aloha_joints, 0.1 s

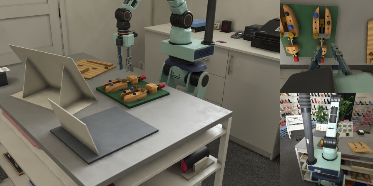R joints 0 27 0 110 0 43 -16, 487 -1 113, 0 1 -100, 27 -96 -1, 38. Torso joints 429. Base. Camera 1462 1218 638, -61 -68 -40, -75 66 1
[0.008, 0.479, 0.003, 1.918, 0.007, 0.749, -0.283, 0.27, 0.429, 0.000, 0.000, 0.000]

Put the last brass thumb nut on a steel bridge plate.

[0.104, 0.458, -0.024, 1.964, 0.011, 0.724, -0.363, 0.27, 0.429, 0.000, 0.000, 0.000]
